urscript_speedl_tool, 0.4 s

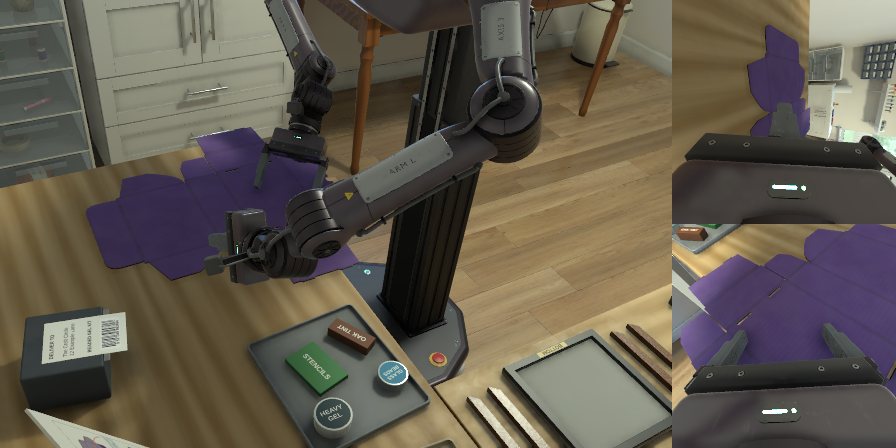R -48 798 1097, -22 61 -76, -96 0 29, 110. L -147 717 831, -60 47 65, -12 -86 50, 0. Base. Camera 1623, 4 63 78, 100 -7 0

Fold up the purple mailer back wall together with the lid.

speedl(in_tool([-0.026, 0.003, 0.020, -0.10, 0.15, -0.13]), a=5) # right
rq_move(1) # right
speedl(in_tool([0.012, -0.015, 0.013, -0.31, -0.04, -0.07]), a=5) # left
rq_move(254) # left
set_base([0.000, 0.000, 0.000])
